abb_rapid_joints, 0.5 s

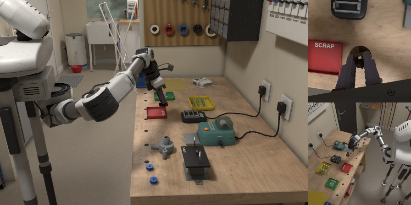R joints 63 110 -67 118 -78 87 53, 694 26 125, 35 5 -93, 15 -99 0, 15. Torso joints 522. Base. Camera 424 -1111 597, 18 91 -38, 98 -20 -1
MoveAbsJ [62.5,109.7,-67.0,117.9,-78.0,87.0,52.5], vmax, fine, tool0;
g_MoveTo 15.1;
Set_torso [521.7];
Set_base [0.0,0.0,0.0];

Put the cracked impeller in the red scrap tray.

MoveAbsJ [46.9,109.4,-73.3,119.8,-83.9,85.0,64.7], vmax, fine, tool0;
g_MoveTo 0.0;
